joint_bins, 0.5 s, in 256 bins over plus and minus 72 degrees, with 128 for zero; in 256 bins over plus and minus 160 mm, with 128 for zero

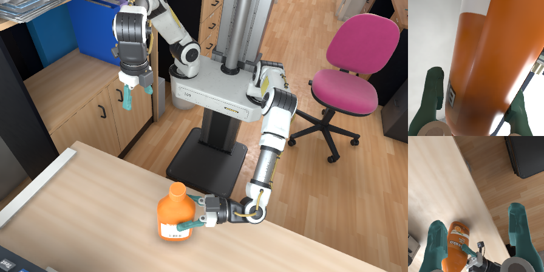R joints 34 34 67 69 149 -95 125, 500 -121 1044, 0 0 -100, -99 16 0, 72. L joints 16 68 11 59 -90 -72 52, 675 102 876, 45 -90 0, 90 45 0, 72. Torso joints 514. Camera 964 212 1512, -65 -18 -73, -38 92 11

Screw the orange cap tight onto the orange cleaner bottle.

128 128 128 128 128 128 128 255 137 123 125 138 126 119 125 255 128
